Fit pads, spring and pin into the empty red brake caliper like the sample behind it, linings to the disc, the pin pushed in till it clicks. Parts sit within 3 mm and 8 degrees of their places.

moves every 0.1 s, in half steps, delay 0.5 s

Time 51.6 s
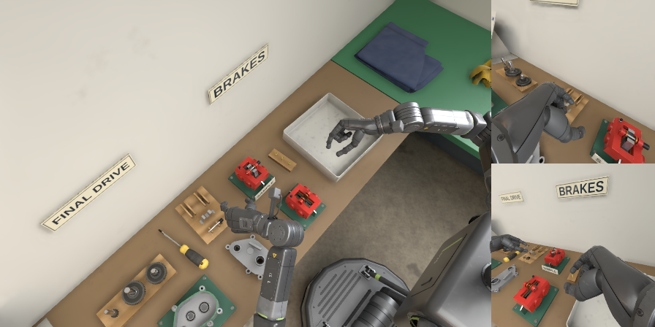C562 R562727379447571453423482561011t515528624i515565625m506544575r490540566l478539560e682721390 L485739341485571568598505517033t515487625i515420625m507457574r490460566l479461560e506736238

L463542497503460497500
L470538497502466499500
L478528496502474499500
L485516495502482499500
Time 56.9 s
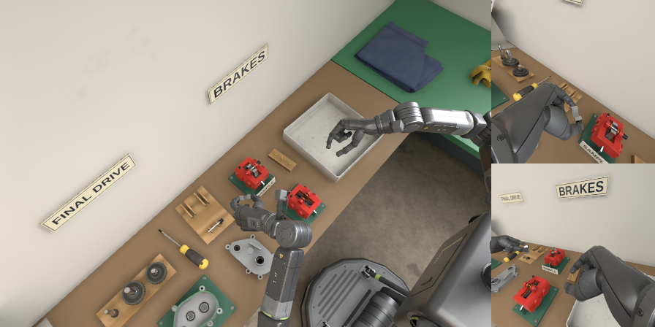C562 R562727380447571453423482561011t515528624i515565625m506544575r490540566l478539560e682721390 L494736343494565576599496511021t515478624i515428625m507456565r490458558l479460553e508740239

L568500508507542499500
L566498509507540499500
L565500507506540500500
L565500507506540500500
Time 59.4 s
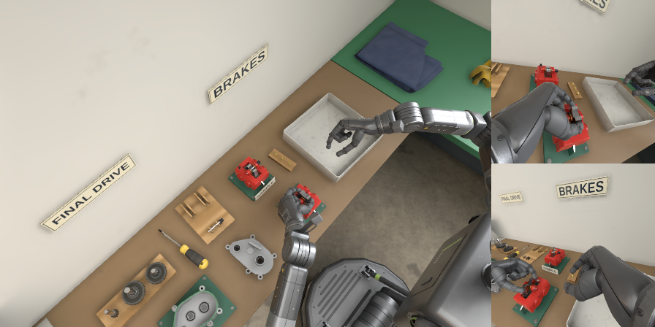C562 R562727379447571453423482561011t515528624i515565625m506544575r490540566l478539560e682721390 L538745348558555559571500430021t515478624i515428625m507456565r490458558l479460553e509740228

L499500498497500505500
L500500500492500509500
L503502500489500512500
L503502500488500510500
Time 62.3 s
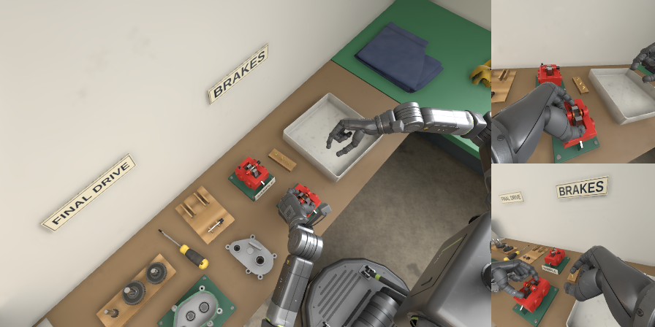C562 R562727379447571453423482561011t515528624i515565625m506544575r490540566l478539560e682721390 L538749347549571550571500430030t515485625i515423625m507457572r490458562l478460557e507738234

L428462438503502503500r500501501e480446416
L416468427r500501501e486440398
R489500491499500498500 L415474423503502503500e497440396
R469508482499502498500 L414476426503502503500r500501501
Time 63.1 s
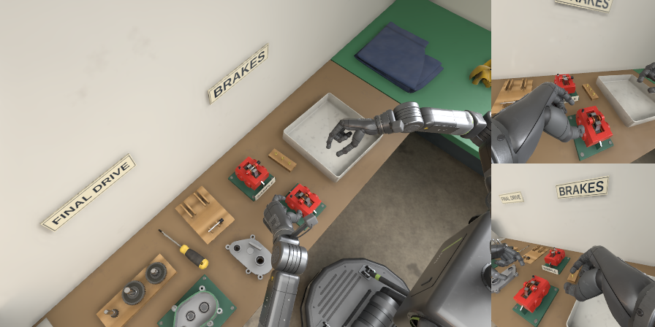C562 R562727379447571453423482561011t515528624i515565625m506544575r490540566l478539560e682721390 L523737335548571551571502429030t515485625i515422625m507457574r490459565l479461559e503727221

R402512448496506495500 L414476426503502503500
R403510449497506497500 L414474426503502503500
R404510451496508495500 L417476426503502503500
R404512451495508497500 L416474427504502505500
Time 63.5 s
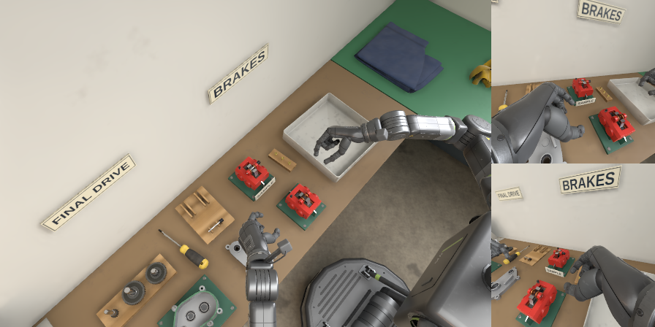C562 R550730373447571453424485563011t515528624i515565625m506544575r490540566l478539560e670727391 L506732320547571552570505429030t515485625i515422625m507457574r490460566l479461559e506716202

R406512452495506497500 L420476429
R407516451495506497500 L423476432503502503500
R407520451496508495500 L432478440503502503500
R408524452496508495500e412492457 L451484455
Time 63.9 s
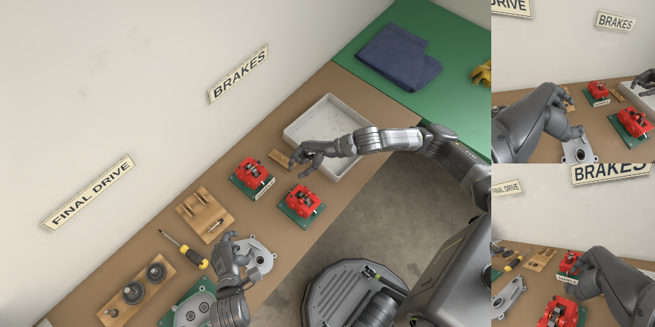C562 R529733363448571453426490566011t515528624i515565625m506544575r490540566l478539560e646734389 L488728305546571553570508429030t515485625i515422625m507457574r490460566l479461559e510707191

R411530453495506497500e419472467 L471488472501500502500
R415538457496506498500e427464471 L488492489
R421548460497506500500e434464467
R427558462499504498500e438482453
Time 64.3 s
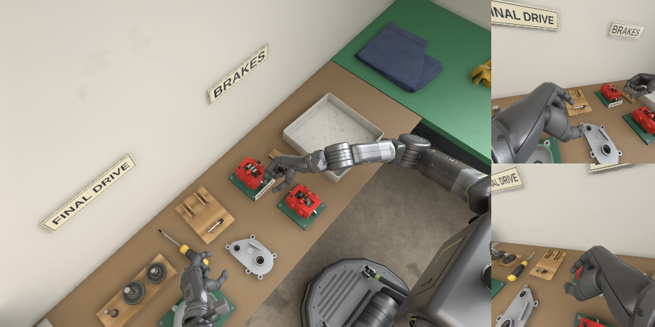C562 R509736352448571452429495570011t515528624i515565625m506544575r490540566l478539560e624736381 L471723291545571554569511428030t515485625i515422625m507457574r490460566l479461559e513703186

R440556470499504498500
R455550476
R473530487e475496474
R490512495
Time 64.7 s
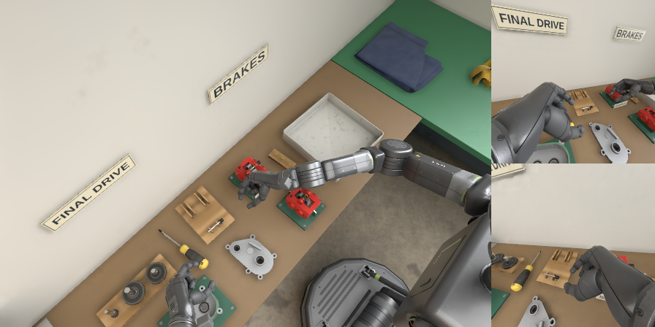C562 R490744342448571452432499573011t515528624i515565625m506544575r490540566l478539560e607731374 L465722286545571555568512428030t515485625i515422625m507457574r490460566l479461559e513703186

R501500502
hold
hold
hold
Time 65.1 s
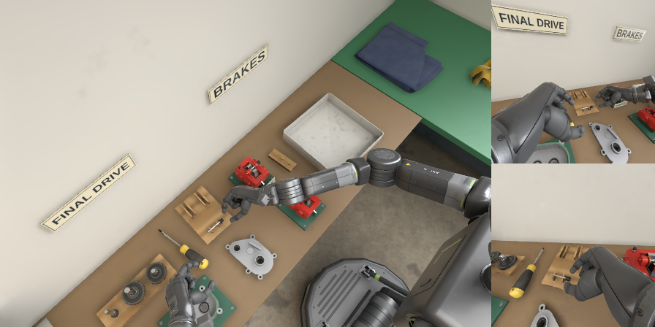C562 R479755336448571453433500574011t515528624i515565625m506544575r490540566l478539560e597730364 L465722286545571555568512428030t515485625i515422625m507457574r490460566l479461559e513703186

hold
L504498502
R504498502 L505496503
hold
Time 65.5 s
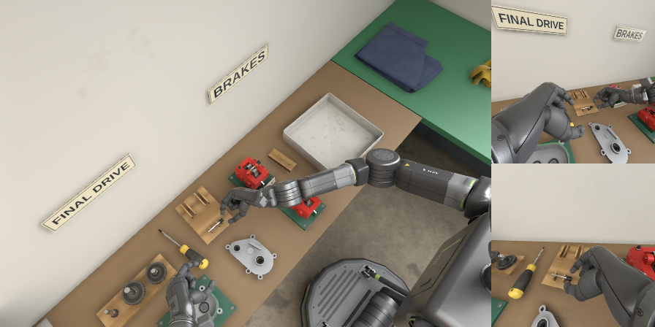C562 R478756336447571453433500574011t515528624i515565625m506544575r490540566l478539560e596729364 L465722286545571555568512428030t515485625i515422625m507457574r490460566l479461559e513703186

hold
R503496500
hold
R500498500
R487508501e486488491
R476520500497500500500t500502500i500499500e476478484
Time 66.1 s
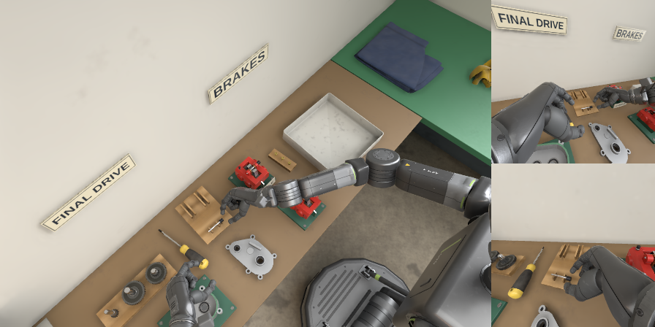C562 R478756336447571453433500574011t515528624i515565625m506544575r490540566l478539560e596729364 L465722286545571555568512428030t515485625i515422625m507457574r490460566l479461559e513703186

R477528501t500505499i500496499m500500499r500500499l501500499e477478486
R490532501t500502500i500499500l501500500e485486489
R498528501t500504499i500497499l500500499e492492494
R503520500t500499500i500501500l500500501e493496495
Rm500500501l500500501
Ri500502501l501500500
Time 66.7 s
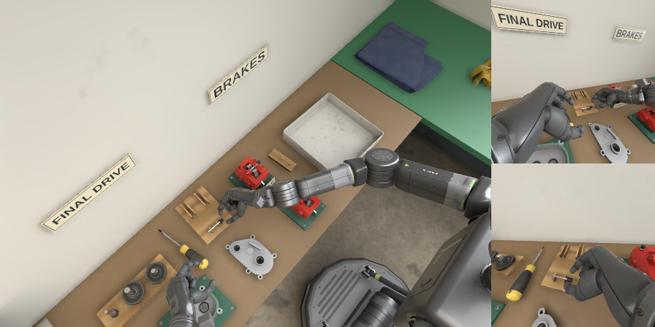C562 R475758336448571452433500574011t515528624i515565625m506544575r490540566l478539560e594727362 L466722286545571555568512428030t515485625i515422625m507457574r490460566l479461559e513703186

hold
Rt500504500i500497500
Ri500495500r500500501
Ri500495500
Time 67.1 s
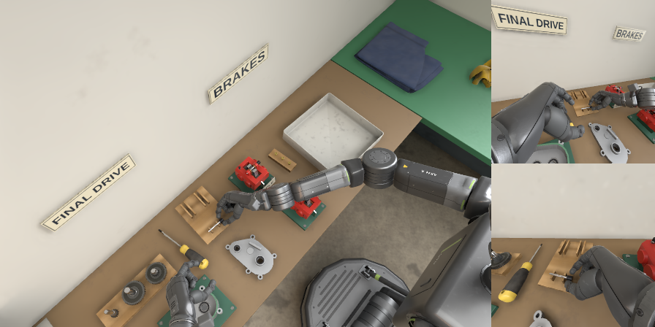C562 R473764336448570452433501574006t515532624i515562625m506544574r490540566l479539559e592725361 L466722286545571555568512428030t515485625i515422625m507457574r490460566l479461559e513703186

Rt500503500i500496500
Rt500503500i501495500
Rt500501500i500499500
Rt500503499i501496499m500500499r500501499
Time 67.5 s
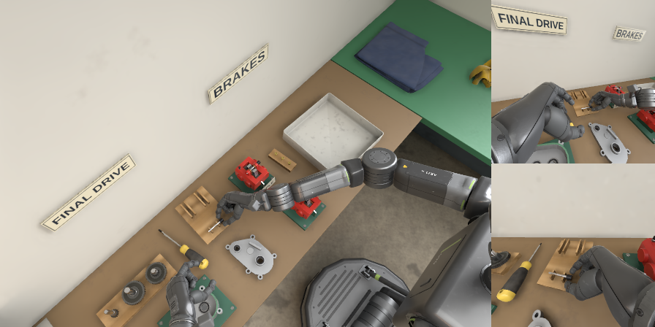C562 R473764336448570452433501574006t515532624i516563625m506543575r490540566l479539560e592725361 L466722286545571555568512428030t515485625i515422625m507457574r490460566l479461559e513703186

Rt500505498i501494497m500500497r500500497l500500497
Ri501494498
Rt501507498i501493498m500500497r500500497
Ri501494499m500500497r500500497l500500498
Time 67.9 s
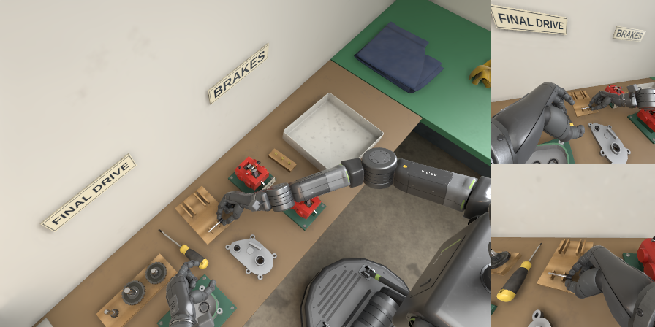C562 R473764336448570452433501574002t515534624i516559626m506544575r490540566l479539560e592725361 L465722286545571555568512428030t515485625i515422625m507457574r490460566l479461559e513703186

Rm500500497r500500497l501501498
Rm500500497r500500497l501501498
hold
Rm500500497r500501498l500501498
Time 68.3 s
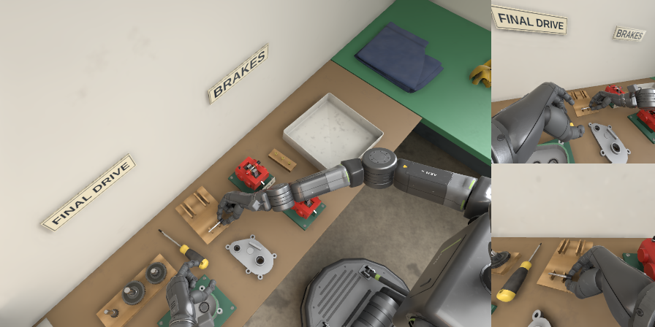C562 R473764336448570452433501574001t515535624i516557625m506544572r490540564l479539557e592725361 L465722286545571555568512428030t515485625i515422625m507457574r490460566l479461559e513703186

R502494499
R502480499e494480505
R506460500m500500499r499501499e495464515
R519438507e508458533
R537424513
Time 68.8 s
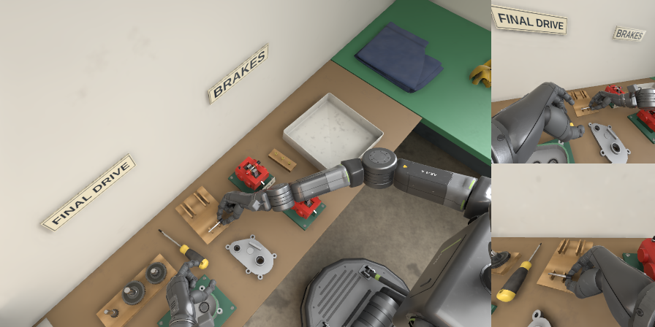C562 R473764336448570452433501574001t516535624i516558626m506544568r490540560l479540554e592725361 L466722286545571555568512428030t515485625i515422625m507457574r490460566l479461559e513703186

R557414520
R572412525
R587430530500498500500
R601450534
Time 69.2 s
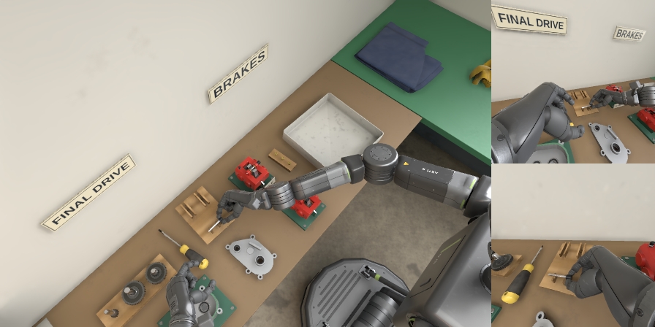C562 R474759336447570452433501574001t516535624i516558626m506544566r490541559l479541553e592721363 L465722286545571555568512428030t515485625i515422625m507457574r490460566l479461559e513703186

R609476537500496500500
R612490538
R616498539e606514549 L503498500
R615498538498498501500
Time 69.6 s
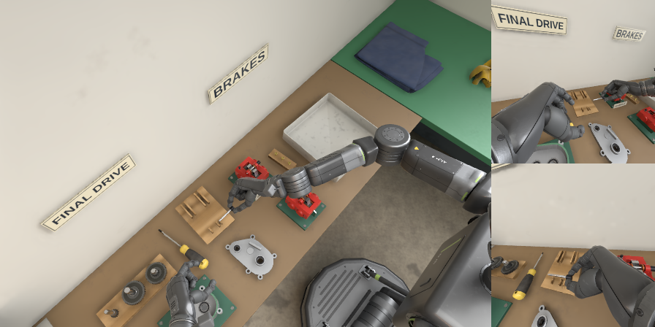C562 R485743341447570452433501575001t516535624i516558626m506544566r490541558l479541553e599714375 L466722286545571555568512428030t515485625i515422625m507457574r490460566l479461559e513703186

R615500541
R615498541500496500500
R614498539
R614498539
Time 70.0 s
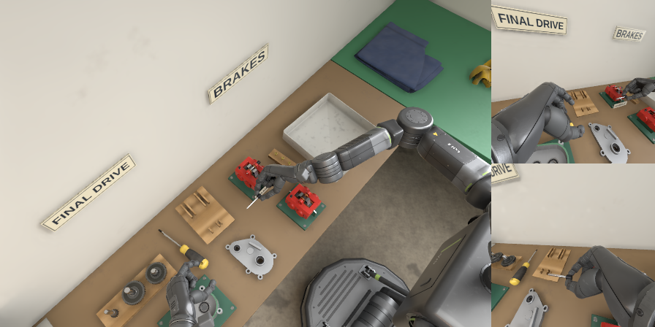C562 R507739348448570452432500574001t516535624i516558626m506544566r490541558l479541553e617712388 L466722286545571555568512428030t515485625i515422625m507457574r490460566l479461559e513703186

R612500540500498500500
R608502539
R583516528498498501500
R554532517
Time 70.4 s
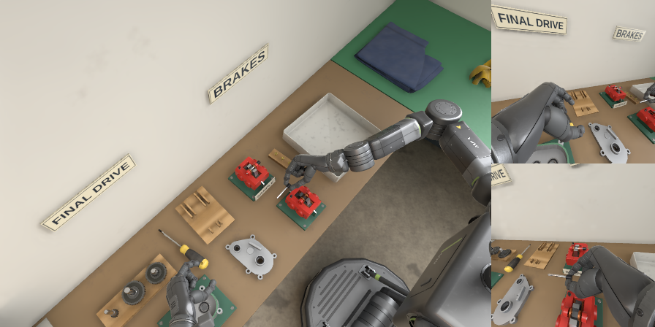C562 R530738356448570451431500573001t516535624i516558626m506544566r490541558l479541553e640713396 L466722286545571555568512428030t515485625i515422625m507457574r490460566l479461559e513703186

R527546506
R508548501
R500532500
hold
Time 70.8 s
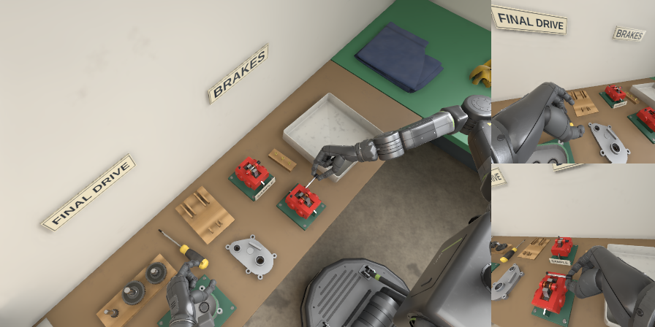C562 R551739364448570451431500572001t516535624i516558626m506544566r490541558l479541553e665710397 L466722286545571555568512428030t515485625i515422625m507457574r490460566l479461559e513703186

hold
R502498499
hold
R500500500500502500500
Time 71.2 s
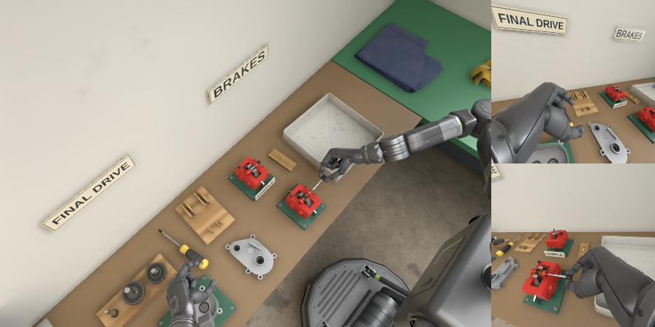C562 R556748365448569450430500572001t516535624i516558626m506544566r490541558l479541553e674712395 L466722286545571555568512428030t515485625i515422625m507457574r490460566l479461559e513703186

R499502498500506500500e494500502
R496502495498506501500
R495500494
R493498495
R495498494
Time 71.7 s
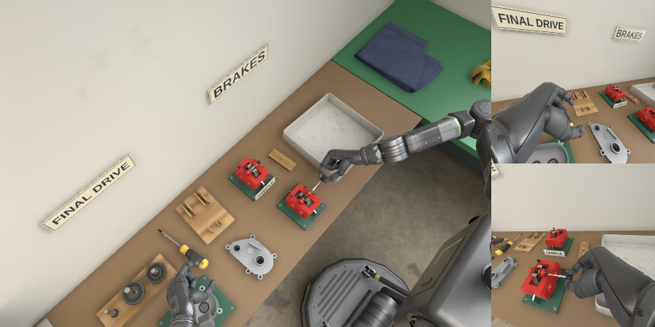C562 R556748365448569450431500572001t516535624i516558626m506544566r490541558l479541553e674713395 L466722286545571555568512428030t515485625i515422625m507457574r490460566l479461559e513703186

R493498492
R491498489
R491498489
R491498489
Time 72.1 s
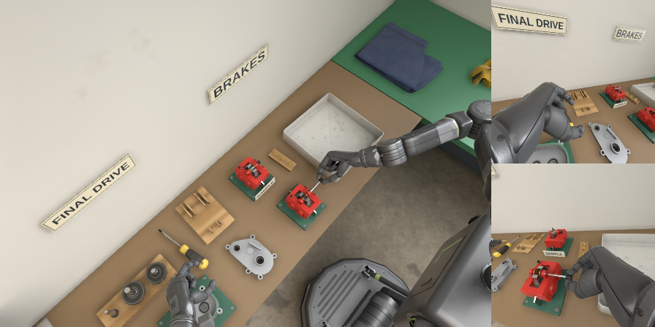C562 R555749364446569451433500574001t516535624i516558626m506544566r490541558l479541553e672713395 L466722286545571555568512428030t515485625i515422625m507457574r490460566l479461559e513703186

R493498492
hold
hold
Rt501506499r500501500
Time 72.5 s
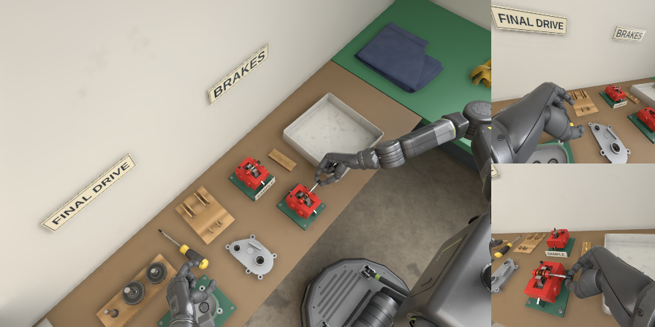C562 R553749362446569451433500574001t516535624i516558626m506544566r490541558l479541553e670714395 L466722286545571555568512428030t515485625i515422625m507457574r490460566l479461559e513703186

hold
hold
hold
R502498499t502511496i501488495
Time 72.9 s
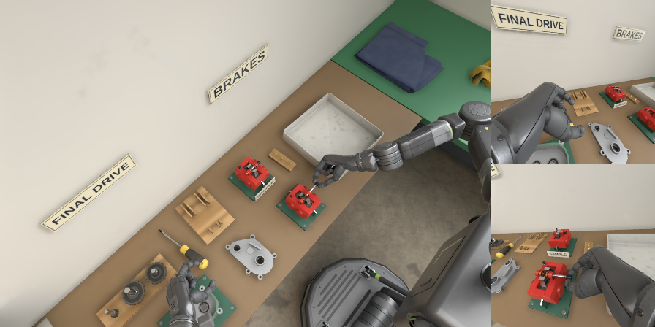C562 R551749361446569451433500574001t516535624i516558626m506544566r490541558l479541553e667715395 L466722286545571555568512428030t515485625i515422625m507457574r490460566l479461559e513703186

R500498497t503518493i503481492
R498498494t503520492i504479491m500501498r500501499l500500499
R495500494t503521492r500501498
R493498492m500501498l500501498
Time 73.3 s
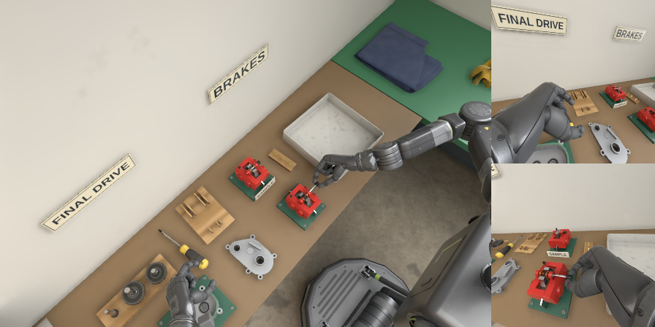C562 R551749361446569451433500574001t516535624i516558626m506544566r490542558l479541553e667715395 L466722286545571555568512428030t515485625i515422625m507457574r490460566l479461559e513703186

R491498489
R491498487m500500499
R490498485500500500500
hold
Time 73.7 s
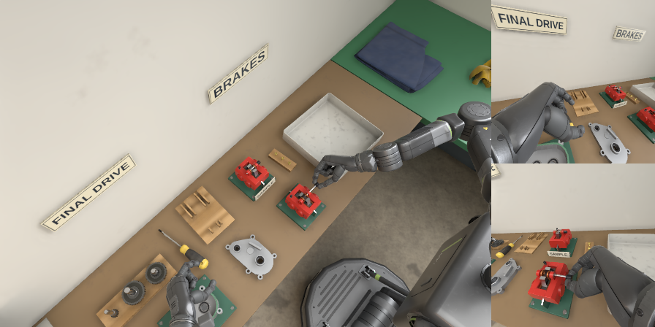C562 R551749360446569451433500574000t516536624i516557625m506545565r490542558l478541553e667716395 L466722286545571555568512428030t515485625i515422625m507457574r490460566l479461559e513703186

R494498490
hold
hold
R499498496t503510497i502489496
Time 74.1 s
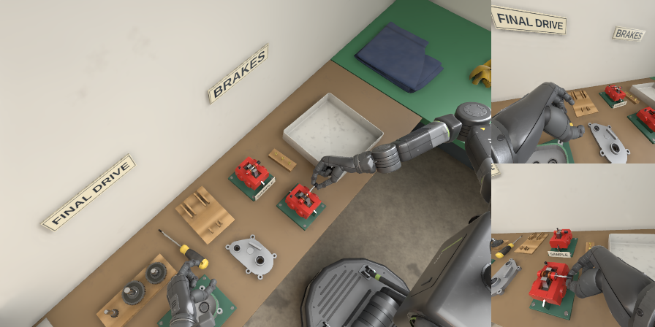C562 R550749360446569452433500574000t514536624i516557625m506545563r490543557l478542551e665717395 L466722287545571555568512428030t515485625i515422625m507457574r490460566l479461559e513703186

R504498499t501500500i500499500
R515498511t500499500i500501500
R528498520498498501500t500499500i500501500
R534498515497494503500t500499500i500502500
R533498498497486505500t499498500i499504500m500500501r500500501l500500501
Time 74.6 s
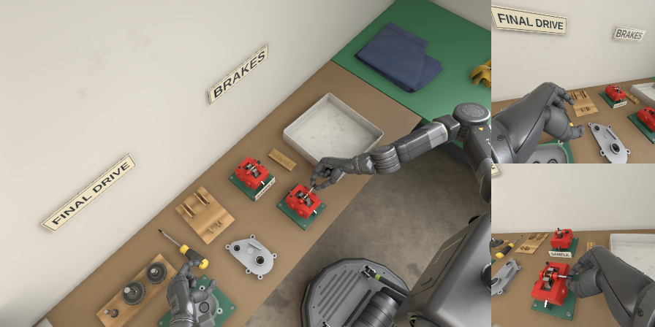C562 R549749359446569452433500575000t515536624i516557625m506545563r490543557l478542551e663717396 L466722286545571555568512428030t515485625i515422625m507457574r490460566l479461559e513703186

R517498486497488503500t500498500m500498504r500499502l501498503
R500498482498494501500t500498500m500497505r500498506l501497504
R488498484m500500505r500499504l500499504
R487498485m500500503r500499503l500499502
